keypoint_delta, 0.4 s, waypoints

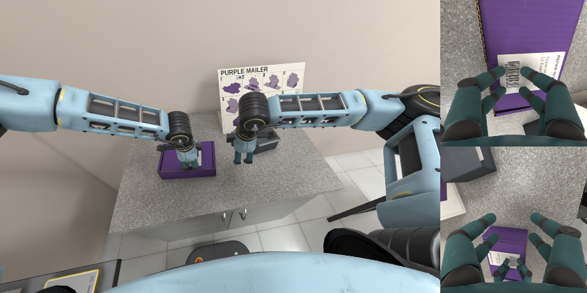R 70 428 306, -2 98 21, 7 21 -98, 50, tips 19 -34 131, 19 33 131, -19 33 131, -19 -33 131. L -111 483 310, -2 98 21, -7 -21 97, 21, tips 19 17 131, 19 -20 132, -19 -20 132, -19 17 131. Base. Camera 569, 0 79 61, 100 0 0

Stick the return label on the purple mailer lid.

R500500501500501495499499504i500500500m500500500r500500500 L441466490504490547510510456t500516500i500478499m500472499r500516500 B500500500
